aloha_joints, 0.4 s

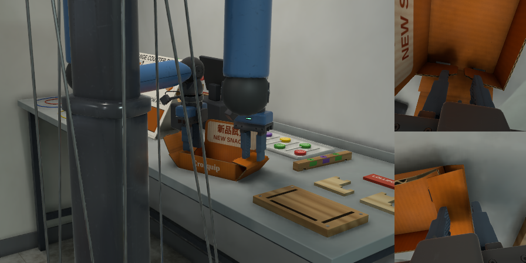R joints -22 -13 109 -1 -94 26, 336 -116 63, 3 -1 -100, -7 -100 1, 34. L joints -24 -9 103 0 -94 -71, 354 92 55, 1 -1 -100, -100 8 -1, 34. Torso joints 789. Base. Camera -890 -682 468, 83 50 -25, 52 -85 0
[-0.417, -0.155, 1.804, 0.006, -1.639, -1.231, 0.37, -0.391, -0.235, 1.902, -0.026, -1.644, 0.460, 0.37, 0.789, 0.000, 0.000, 0.000]

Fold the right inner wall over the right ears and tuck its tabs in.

[-0.414, -0.153, 1.772, 0.003, -1.621, -1.232, 0.38, -0.002, -0.307, 1.887, 0.401, -1.520, 0.080, 0.40, 0.788, 0.000, 0.000, 0.000]
